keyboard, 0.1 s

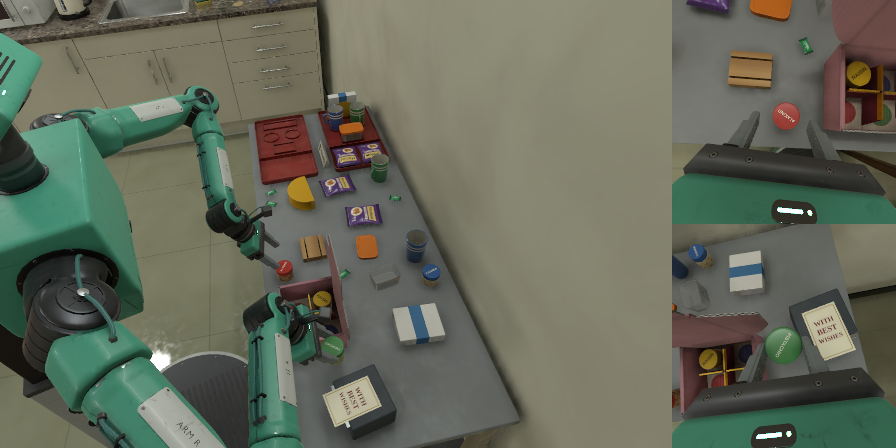R -59 876 439, 53 84 10, 19 0 -98, 51. L -228 945 769, 50 87 7, 10 2 -99, 70. Base. Camera 1045, -4 73 68, 100 5 0

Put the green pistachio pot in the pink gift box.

R> a15 f6 w17 x4
